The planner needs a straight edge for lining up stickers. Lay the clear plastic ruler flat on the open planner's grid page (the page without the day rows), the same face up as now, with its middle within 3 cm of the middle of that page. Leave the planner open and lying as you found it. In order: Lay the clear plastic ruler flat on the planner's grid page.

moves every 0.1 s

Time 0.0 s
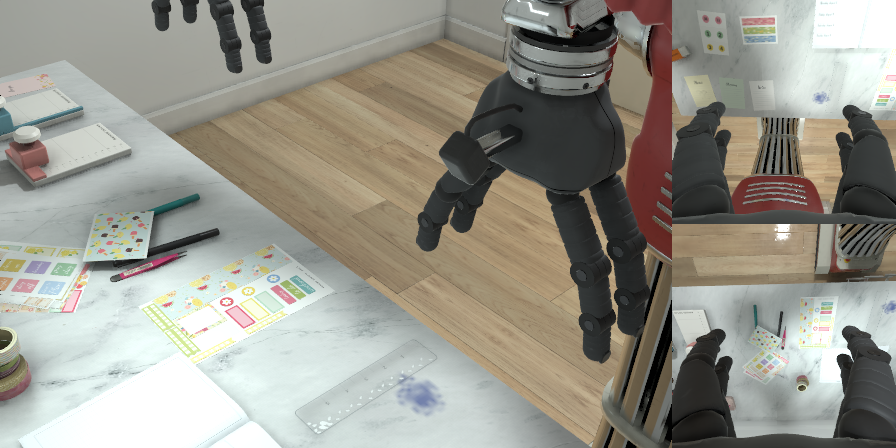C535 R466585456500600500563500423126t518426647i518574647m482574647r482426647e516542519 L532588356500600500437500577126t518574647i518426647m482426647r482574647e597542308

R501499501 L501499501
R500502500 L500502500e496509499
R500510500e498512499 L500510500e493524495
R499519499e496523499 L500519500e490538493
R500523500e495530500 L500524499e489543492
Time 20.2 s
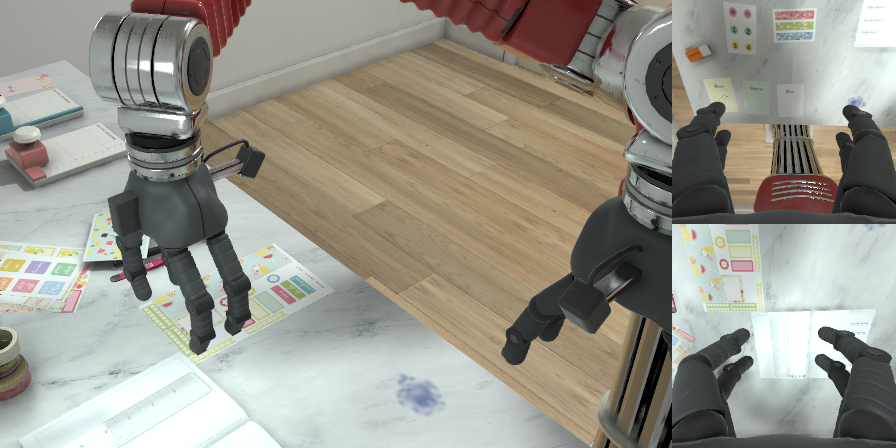C535 R466621387500600499565500424076t518454647i518546646m482546647r482453646e491553465 L546600339500600500437500577126t518574647i518426647m482426647r482574647e612559293

hold
hold
hold
hold
hold
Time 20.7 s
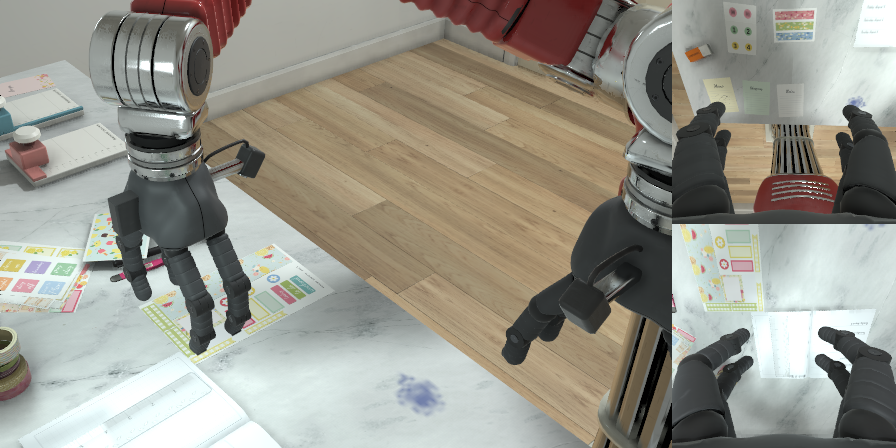C535 R466621387500600499565500424076t518454647i518546646m482546647r482453646e491553465 L546600339500600500437500577126t518574647i518426647m482426647r482574647e612559293

done
